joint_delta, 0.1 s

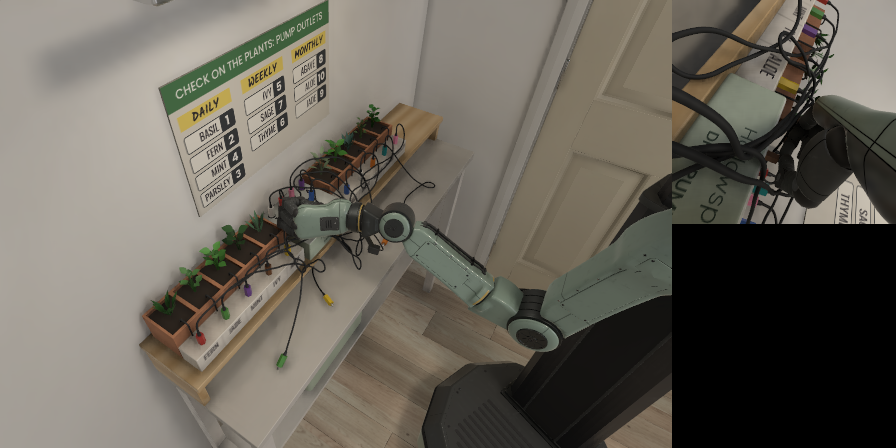R joints 64 12 103 27 -35 -102, 412 -617 186, 6 -98 -21, 99 4 11, 0, tips 21 50 129, 25 64 131, 8 52 85, -13 50 75. Torso joints 580. Base. Camera 733 49 884, -39 -57 -72, -83 56 0

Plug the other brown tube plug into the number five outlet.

R500501489503503495501t502505498i501494497m500500500r500500499
